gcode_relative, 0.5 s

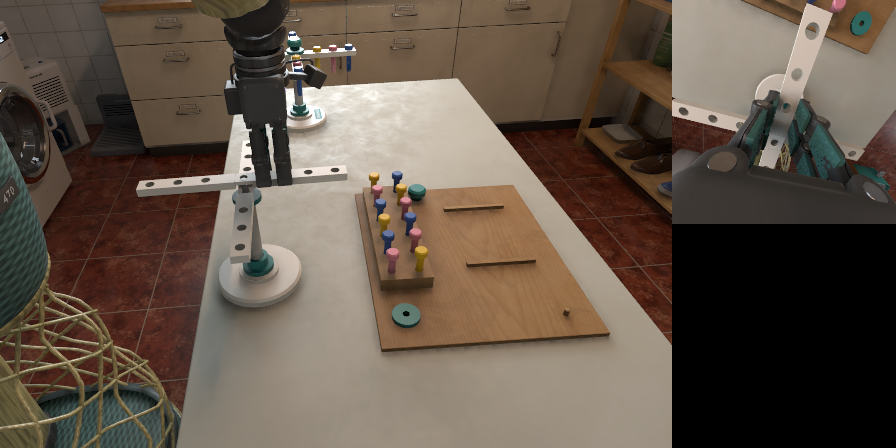R 583 -2 215, 0 0 -100, 1 -100 0, 24. Base. Camera 624 -602 573, 6 78 -62, 99 -10 -2

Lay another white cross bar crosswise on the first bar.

G91 G1 X-0.5 Y0.5 Z-11.9 A0.0 B0.0 C0.0 S0.0
